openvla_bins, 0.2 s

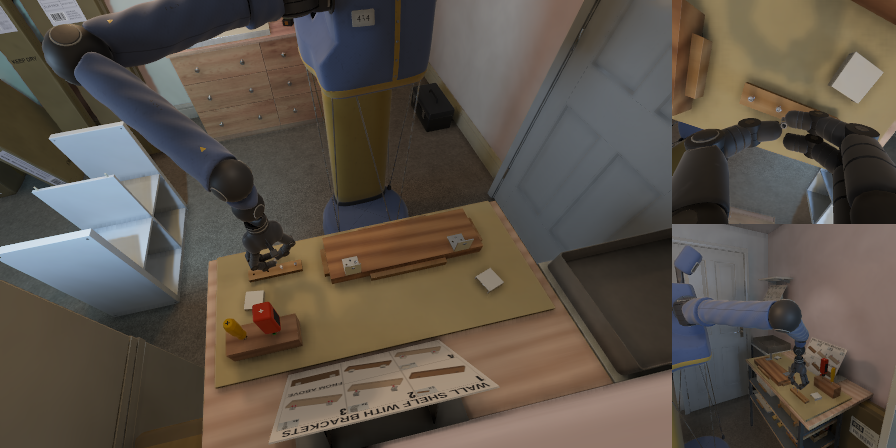R -188 109 956, 8 58 81, -86 44 -23, 2, tips 0 -14 158, 15 10 160, -15 10 160. Camera 914, -7 -57 -82

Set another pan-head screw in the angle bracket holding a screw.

159 116 121 128 128 128 1 128 128 128 128 128 128 128 128 128
